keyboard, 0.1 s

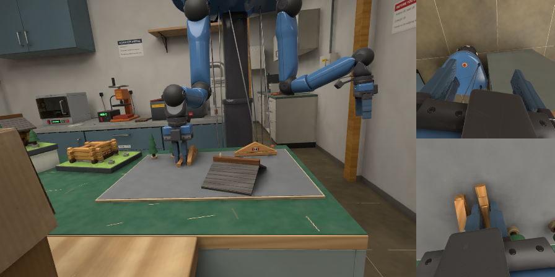R -114 247 749, 0 100 -1, -100 0 9, 17. L 623 161 901, 6 100 -6, -36 -4 -93, 94. Base. Camera 271, -2 23 97, 100 7 0

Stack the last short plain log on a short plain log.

R> x17
